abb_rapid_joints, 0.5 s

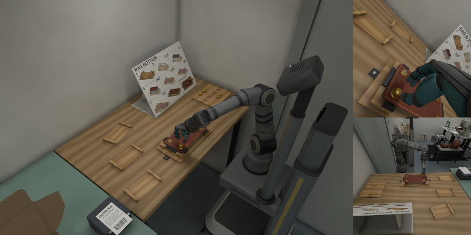R joints 36 14 101 102 -51 75 86, 358 272 95, 0 0 -100, 98 -18 0, 24, tips 12 21 104, 20 58 106, 6 57 105. Torso joints 343. Base. Camera -179 1008 1006, 46 -60 -65, -79 -62 1
MoveAbsJ [36.3,13.6,100.8,101.9,-50.6,75.4,85.5], vmax, fine, tool0;
g_MoveTo 23.7;
Set_thumb [12.3,21.2,103.9];
Set_index [19.7,57.5,105.9];
Set_middle [5.8,57.4,105.1];
Set_torso [342.6];
Set_base [0.0,0.0,0.0];

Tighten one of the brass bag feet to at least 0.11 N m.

MoveAbsJ [36.0,13.2,99.9,104.9,-51.4,72.6,87.9], vmax, fine, tool0;
g_MoveTo 24.4;
Set_thumb [12.2,21.0,103.9];
Set_index [19.7,56.8,105.9];
